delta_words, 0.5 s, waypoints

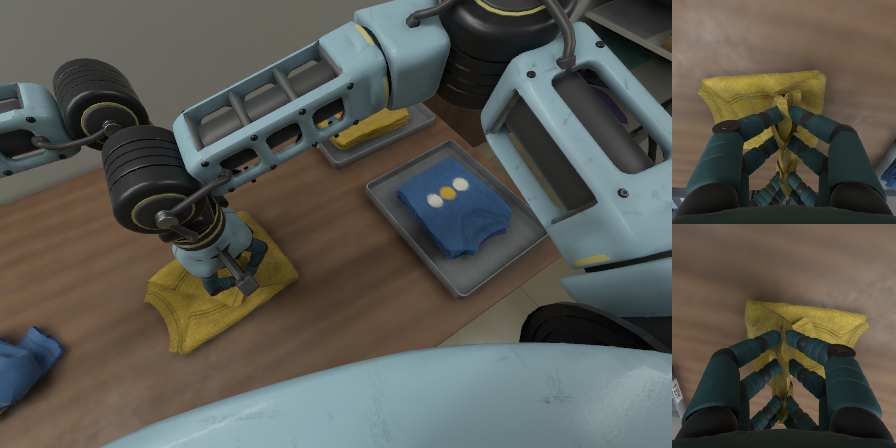R -146 421 168, 2 100 6, -72 5 -69, 1, tips 18 -10 128, 19 7 128, -19 9 128, -19 -9 129. L -216 421 247, 6 100 0, 78 -4 63, 0, tips 19 10 128, 19 -6 127, -19 -9 128, -19 9 128. Base. Head -14 60. Camera 542, 0 87 50, 100 0 0

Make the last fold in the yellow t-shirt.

R left 49 down 50 near 41 tipaway 1 ccw 3 tipright 2 close 1t500522488i500469478m500468478r500532478 L left 48 down 50 near 39 tipaway 1 tipright 2 close 1t500479488i500529480m500532478r500468478 B500500500 E499500
